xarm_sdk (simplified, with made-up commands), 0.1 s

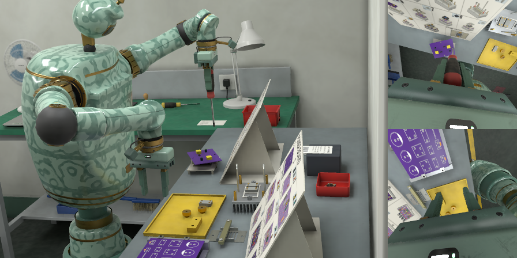R 332 -262 146, -1 -2 -100, -100 7 1, 50. L 373 250 320, 0 0 -100, 5 -100 0, 29. Base. Camera 873 -1646 754, -28 92 -29, 96 26 -8
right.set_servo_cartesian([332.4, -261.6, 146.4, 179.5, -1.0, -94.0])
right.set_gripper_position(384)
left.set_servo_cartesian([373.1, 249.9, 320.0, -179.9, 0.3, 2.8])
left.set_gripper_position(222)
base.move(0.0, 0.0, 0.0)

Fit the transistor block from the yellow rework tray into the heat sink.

right.set_servo_cartesian([337.3, -206.1, 131.7, 179.7, -0.4, -93.4])
left.set_servo_cartesian([373.2, 251.8, 319.7, -179.7, 0.4, 2.7])
left.set_gripper_position(150)
base.move(-0.1, -0.2, 0.0)
